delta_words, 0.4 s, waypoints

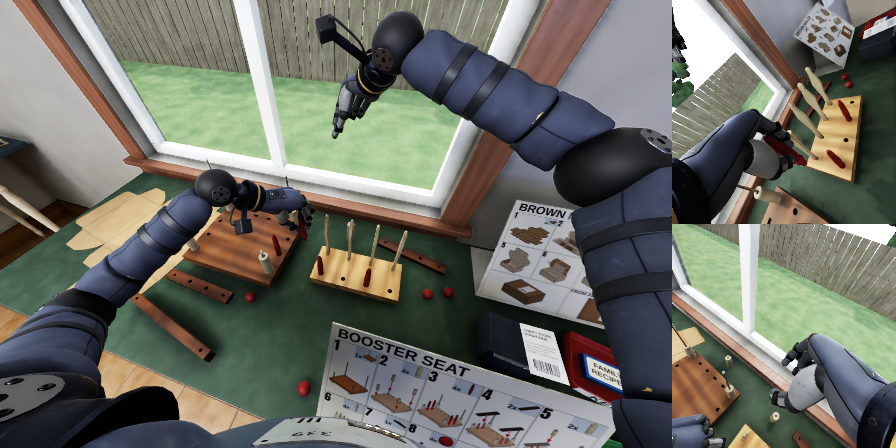R 0 245 521, -38 92 3, 1 -3 100, 25, tips 15 19 124, 15 74 125, 6 43 74, -10 40 66, -22 39 60. L -90 449 393, 21 97 10, -88 23 -42, 9, tips 15 -35 124, 24 -57 125, 6 -60 125, -10 -43 56, -22 -42 51. Base. Head 7 48. Camera 677, 0 75 66, 100 0 0

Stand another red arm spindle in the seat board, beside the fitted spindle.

R right 0 tipaway 0 open 1t500500500i500500500m500501499r500500500l500501500 L left 62 down 11 away 69 tipaway 0 close 9t501486495i498507497m500507497r500500500l501501501 E500500
